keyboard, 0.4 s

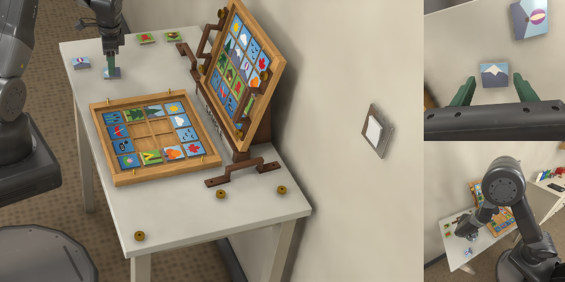R -229 1158 1610, 1 100 0, -20 0 98, 66. Base. Camera 2019, 5 67 74, 100 -8 0

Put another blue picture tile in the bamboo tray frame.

> d2 f8 e1
